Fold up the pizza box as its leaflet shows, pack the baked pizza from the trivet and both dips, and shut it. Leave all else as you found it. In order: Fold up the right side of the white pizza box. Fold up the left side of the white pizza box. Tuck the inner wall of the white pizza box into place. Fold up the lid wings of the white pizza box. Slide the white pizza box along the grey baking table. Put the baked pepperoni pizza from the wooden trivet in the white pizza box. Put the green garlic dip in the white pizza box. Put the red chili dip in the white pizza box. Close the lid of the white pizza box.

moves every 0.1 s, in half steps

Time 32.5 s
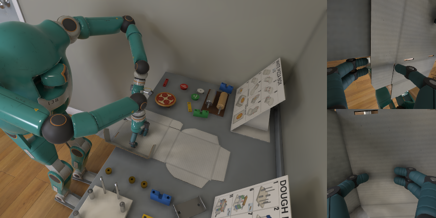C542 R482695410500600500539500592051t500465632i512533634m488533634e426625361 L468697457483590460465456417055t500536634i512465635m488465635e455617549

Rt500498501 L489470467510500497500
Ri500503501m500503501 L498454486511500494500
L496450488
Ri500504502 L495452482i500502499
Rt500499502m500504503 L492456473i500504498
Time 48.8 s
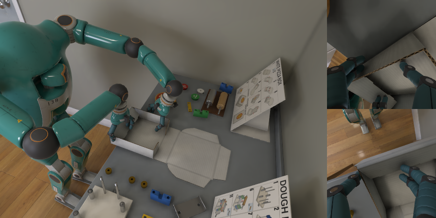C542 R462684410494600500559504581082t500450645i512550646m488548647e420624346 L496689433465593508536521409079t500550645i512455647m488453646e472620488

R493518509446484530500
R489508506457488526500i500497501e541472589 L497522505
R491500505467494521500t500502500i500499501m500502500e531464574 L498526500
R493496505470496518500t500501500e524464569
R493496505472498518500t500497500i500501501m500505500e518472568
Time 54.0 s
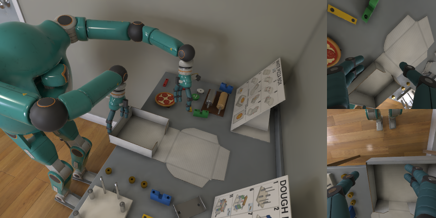C542 R458672414492599489538514592103t500440646i512560647m488560647e427605356 L530663437502596472535473410080t500550646i512452647m488452646e473608506

L593510503449492465500
L583536500443496468500
L576554497441500470500
L562558497448502475500
L546550497459500482500
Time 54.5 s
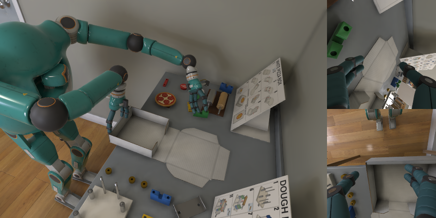C542 R458672414492599489538514592103t500440646i512560647m488560647e427605356 L552669435526567430524425438080t500550646i512452647m488452646e470625512

L524532499477500491500
L506514499492500497500
hold
hold
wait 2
L498504500
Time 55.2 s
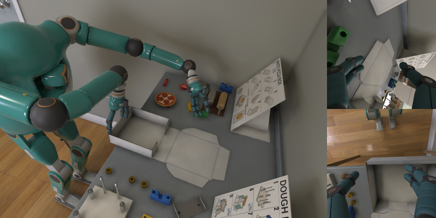C542 R458672414492599489538514592103t500440646i512560647m488560647e427605356 L555673435529557424521418446080t500550646i512452647m488452646e469631509

R498502500
hold
hold
hold
R500506500
R500512500
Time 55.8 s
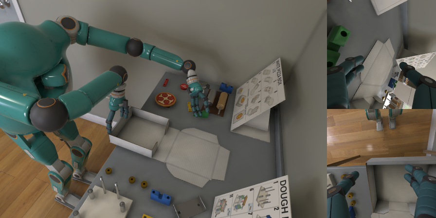C542 R457673414492599489538514592103t500440646i512560647m488560647e427605356 L555673435529558424521418446080t500550646i512452647m488452646e469631510

R498522500
R498526500
R500518500
R500512498
R494514501
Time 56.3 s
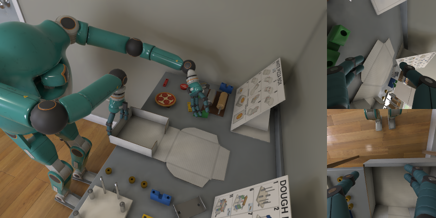C542 R457676415492599490537512592103t500440646i512559646m488560647e427607355 L555673435529558424521418446080t500550646i512452647m488452646e469631509

R488516502 L500502500
R484518504496500501500
R486518504i500502501
R492514501
Ri500502501
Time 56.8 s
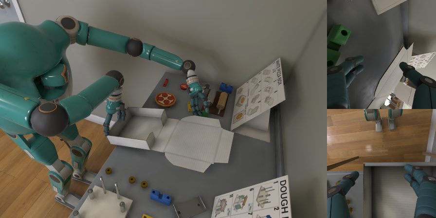C542 R453679416492599490537512592103t500440646i512560647m488560647e426609355 L555673435529558424521418446080t500550646i512452647m488452646e469631510

hold
Ri500501500
L499502496
L497512482
L493520467
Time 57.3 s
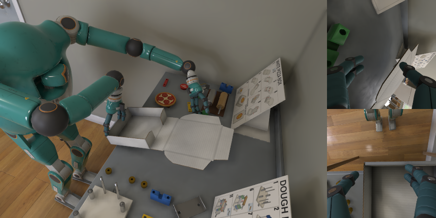C542 R453679416492599489537513592104t500440645i512560647m488560647e427609355 L554674433529557424521418446080t500550646i512452647m488452646e469631509

L489526453
Ri500500499 L486526447
Ri500499500 L484520448
L483512454
L487512467
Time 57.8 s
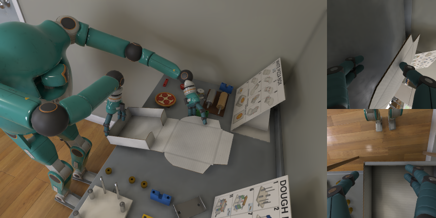C542 R454679416492599490537513592104t500440645i512561646m488560647e427609355 L550679420529557424521418446080t500550646i512452647m488452646e469634503

L494516485
R508498497 L497514494
R515490494 L500506498
R517482492
R515478494
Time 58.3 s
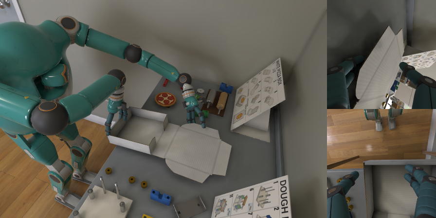C542 R456676415492599489537513592103t500439645i512560646m488560647e427608355 L549682418529558424521418446081t500550646i512452647m488452646e469635501

R516480498500500500500
R520488501504500497500t500501500i500499500m500499500
R533502505507500495500
R543516506509500493500t500503500i500497500m500497500e501506506
R550524507511500490500t500505501i500496501m500496501
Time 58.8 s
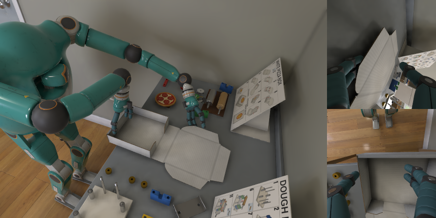C542 R464675416495600494537508592101t500441645i512559647m488559647e427607356 L549682418529558424521418446081t500550646i512452647m488452646e469635501

R551526507511500490500t500502500i500497500m500497500
R551530503507500491500t500502500i500497500m500497500
R552532497503500490500t500510501i500491501m500491501 Lm500501501
R548534493501500490500t500502500i500496500m500496500
R541534490499500490500t500501500i500496500m500496500
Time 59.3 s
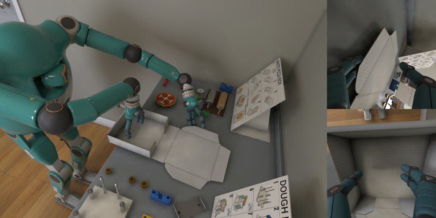C542 R477683416503600499538500593085t500449646i512551647m488551647e428613359 L549682418529558424521418446080t500550646i512452647m488452647e468635501

R531534491497500492500t500499499i500498499m500498499 Lm500501500
R520536495497500494500t500502499i500498499m500498499
R510538497t500503500
R504536499t500504500i500496500m500496500 L498496500
R500524500t500510500i500492500m500492500 L492476501501506496500
